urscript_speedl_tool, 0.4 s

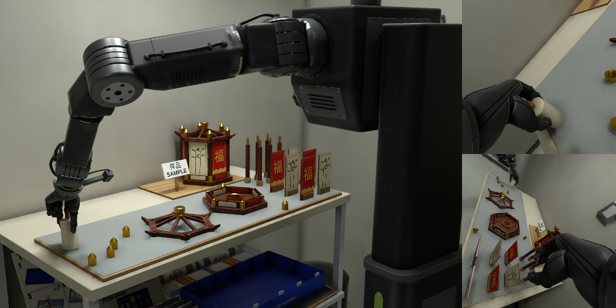R 242 223 1716, 1 100 0, -100 0 -9, 22, tips 13 22 105, 20 56 105, 5 56 105, -8 34 55, -18 33 50. L -380 439 1199, 0 100 0, 59 0 -81, 32, tips 14 -21 106, 19 -66 107, 3 -65 107, -8 -34 55, -18 -33 50. Base. Camera 507, 0 22 98, 100 0 0

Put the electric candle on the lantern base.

speedl(in_tool([0.000, 0.000, 0.000, 0.00, 0.00, 0.00]), a=5) # right
rq_move(187) # right
set_thumb([0.000, 0.000, 0.000]) # right
set_index([0.000, 0.000, 0.000]) # right
set_middle([0.000, 0.000, 0.000]) # right
set_ring([0.000, 0.000, 0.000]) # right
set_little([0.000, 0.000, 0.000]) # right
speedl(in_tool([0.014, 0.000, -0.046, 0.00, 0.00, 0.00]), a=5) # left
rq_move(200) # left
set_thumb([0.000, 0.000, 0.000]) # left
set_index([0.000, 0.000, 0.000]) # left
set_middle([0.000, 0.000, 0.000]) # left
set_ring([0.000, 0.000, 0.000]) # left
set_little([0.000, 0.000, 0.000]) # left
set_base([0.000, 0.000, 0.000])
